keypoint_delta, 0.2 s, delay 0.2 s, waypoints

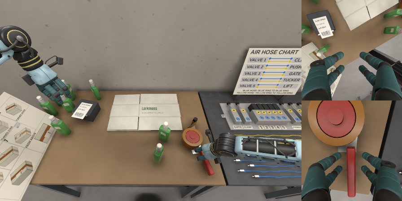R 271 694 248, -3 98 20, 99 0 16, 47, tips 19 -32 131, 19 32 131, -19 32 131, -19 -32 131. L -355 392 362, 18 98 -10, 86 -20 -47, 36, tips 19 26 131, 19 -26 131, -19 -26 131, -19 26 131. Base. Head 0 49. Camera 740, 0 75 66, 100 0 0

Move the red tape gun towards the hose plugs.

R500513498496500500505500503t500500500i500501500m500500500r500500500 L500500500504499497496501502t500499499i500500500m500499500r500500501 B500500500 E500500
